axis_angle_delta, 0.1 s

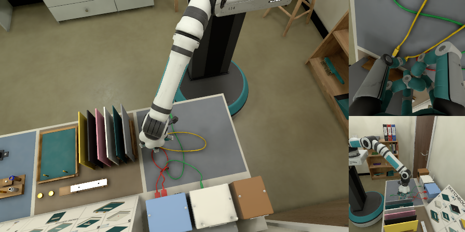R 572 -470 59, -14 -15 -98, 87 -48 -5, 21, tips 0 -18 146, 26 -8 108, 11 15 147, -11 15 147, 20 6 93. Base. Camera 867 -400 927, -40 4 -91, 19 98 -4

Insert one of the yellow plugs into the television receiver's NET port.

position: -0.3 -1.3 -0.2; rotation: -0.32 0.17 0.93 8.0; gripper: 2.0; thumb: 0.0 0.0 0.0; index: 0.0 0.0 0.0; middle: -0.1 0.0 0.0; ring: 0.0 0.0 0.0; little: 0.0 0.0 0.0
base: 0.0 0.0 0.0
